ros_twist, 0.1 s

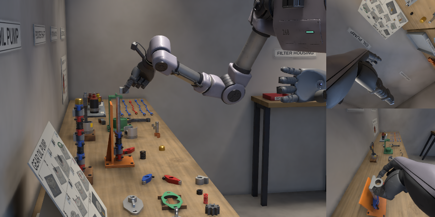R 481 -512 290, 59 -12 -80, -31 -95 -9, 13, tips 16 26 124, 22 64 126, 5 45 62, -12 43 56, -28 40 51. L 294 366 373, 49 86 12, -87 49 6, 96, tips 15 12 123, 26 -105 124, 5 -106 125, -16 -106 122, -40 -102 103. Base. Camera 912 1210 504, -31 -94 -16, -95 32 0

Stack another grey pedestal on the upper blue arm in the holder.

right_twist: {linear: {x: 0.078, y: -0.018, z: -0.014}, angular: {x: 0.04, y: 0.08, z: 0.05}}
right_gripper: {position: 0.000}
right_thumb: {thumb_x: 0.000, thumb_y: 0.000, thumb_z: 0.000}
right_index: {index_x: 0.000, index_y: 0.000, index_z: 0.000}
right_middle: {middle_x: 0.000, middle_y: 0.000, middle_z: 0.000}
right_ring: {ring_x: 0.000, ring_y: 0.000, ring_z: 0.000}
right_little: {little_x: 0.000, little_y: 0.000, little_z: 0.000}
left_twist: {linear: {x: 0.000, y: 0.000, z: 0.000}, angular: {x: 0.00, y: 0.00, z: 0.00}}
left_gripper: {position: 0.096}
left_thumb: {thumb_x: 0.000, thumb_y: 0.000, thumb_z: 0.000}
left_index: {index_x: 0.000, index_y: 0.000, index_z: 0.000}
left_middle: {middle_x: 0.000, middle_y: 0.000, middle_z: 0.000}
left_ring: {ring_x: 0.000, ring_y: 0.000, ring_z: 0.000}
left_little: {little_x: 0.000, little_y: 0.000, little_z: 0.000}
cmd_vel: {linear: {x: 0.000, y: 0.000}, angular: {z: 0.00}}
